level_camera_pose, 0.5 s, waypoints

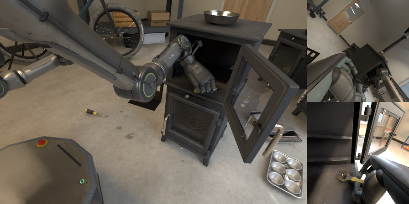R 266 414 668, 39 90 20, 46 0 -89, 5, tips 22 38 128, 22 68 130, 8 54 75, -12 52 66, -26 50 60. L -218 319 808, 81 0 -59, -59 -1 -81, 19, tips 20 -30 128, 20 -82 130, 7 -51 88, -12 -48 78, -26 -47 71. Camera 921, 2 59 81, 100 -3 0
R567604417539590520546500411005t500500500i500500500m500500500r500500500l500500500 L445580452581500441441499419019t500500500i500500500m500500500r500500500l500500500

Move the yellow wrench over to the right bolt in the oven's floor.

R567604417539590520546500411000t502523488i505478485 L445580452581500441441499419020r500500499l500500499
